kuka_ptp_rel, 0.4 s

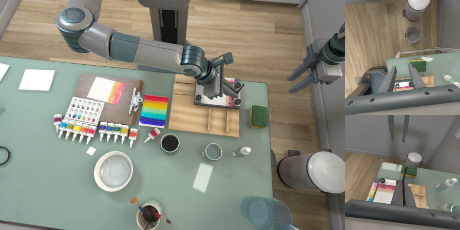R joints 95 -4 -96 84 -81 39 -5, 543 341 142, -1 71 -71, 100 1 0, 5. L joints 132 77 -122 103 -79 97 -64, 496 544 178, 0 0 -100, 100 4 0, 40. Torso joints 555. Base. Camera 863 145 770, -31 -5 -95, -12 99 -1

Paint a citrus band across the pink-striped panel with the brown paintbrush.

R: PTP_REL {A1 -0.45, A2 -0.01, A3 -0.39, A4 0.10, A5 -0.53, A6 -0.43, A7 0.15}
R: GRIP(0.0)
